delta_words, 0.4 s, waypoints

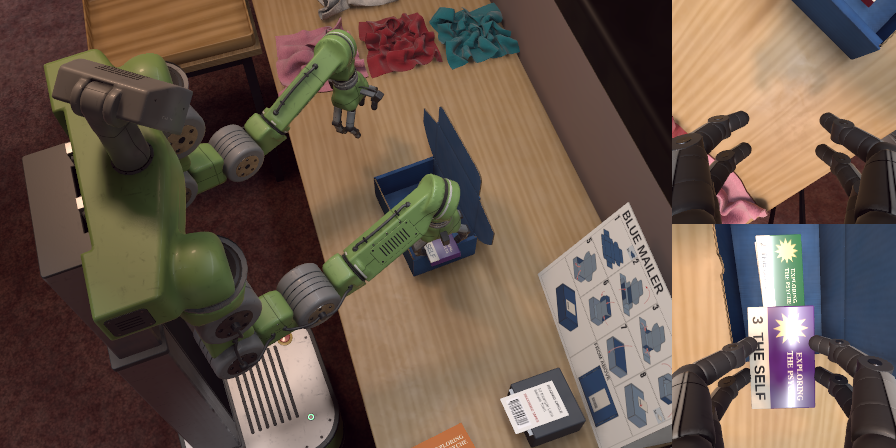R 90 1509 826, 5 98 19, 95 -10 29, 50, tips 19 -33 146, 18 33 146, -18 37 146, -18 -41 146. L -79 1496 1161, 14 99 5, -50 11 -86, 69, tips 19 43 146, 18 -43 146, -18 -43 147, -18 43 147. Base. Camera 2398, -8 86 50, 100 9 0

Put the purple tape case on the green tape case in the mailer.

R left 23 down 7 away 94 ccw 3 tipleft 1 close 15t500514496i500474493m500469492r500534492 L right 0 tipaway 0 open 1t500500500i500500500m500500500r500501500 B500500500
